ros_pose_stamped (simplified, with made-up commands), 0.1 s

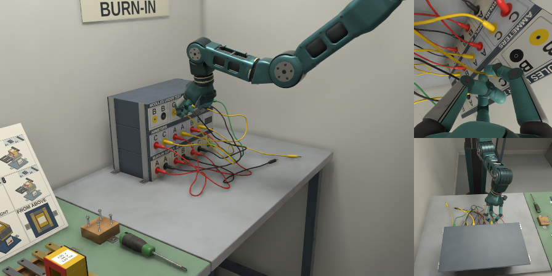R 683 54 1057, 64 -13 -75, 76 11 63, 17, tips 0 30 106, 10 6 150, -9 5 150. Base. Camera -133 1079 1441, 55 -77 -34, -82 -58 -1
pose: {position: {x: 0.6825, y: 0.0541, z: 1.0575}, orientation: {x: 0.640, y: 0.683, z: 0.183, w: 0.300}}
gripper: {position: 0.0174}
thumb: {thumb_x: 0.0000, thumb_y: 0.0296, thumb_z: 0.1060}
index: {index_x: 0.0097, index_y: 0.0056, index_z: 0.1497}
middle: {middle_x: -0.0089, middle_y: 0.0051, middle_z: 0.1496}
base: {forward: 0.0000, left: 0.0000, turn_left: 0.000}

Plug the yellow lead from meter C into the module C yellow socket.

pose: {position: {x: 0.6887, y: 0.0540, z: 1.0584}, orientation: {x: 0.640, y: 0.683, z: 0.184, w: 0.300}}
gripper: {position: 0.0209}
thumb: {thumb_x: 0.0000, thumb_y: 0.0295, thumb_z: 0.1061}
index: {index_x: -0.0109, index_y: -0.0062, index_z: 0.1345}
middle: {middle_x: 0.0116, middle_y: -0.0066, middle_z: 0.1343}
base: {forward: 0.0002, left: 0.0000, turn_left: 0.000}
